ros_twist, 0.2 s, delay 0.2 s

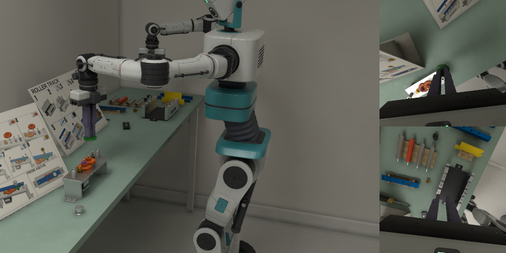R 515 -310 184, 0 0 -100, -98 -22 0, 20. L 477 415 150, 0 0 -100, -37 -93 0, 9. Base. Camera -265 1754 719, 25 -91 -33, -96 -28 4

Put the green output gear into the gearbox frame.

right_twist: {linear: {x: 0.000, y: 0.000, z: 0.000}, angular: {x: 0.00, y: 0.00, z: 0.00}}
right_gripper: {position: 0.020}
left_twist: {linear: {x: -0.081, y: 0.112, z: -0.019}, angular: {x: 0.02, y: -0.02, z: 0.22}}
left_gripper: {position: 0.000}
cmd_vel: {linear: {x: 0.000, y: 0.000}, angular: {z: 0.00}}
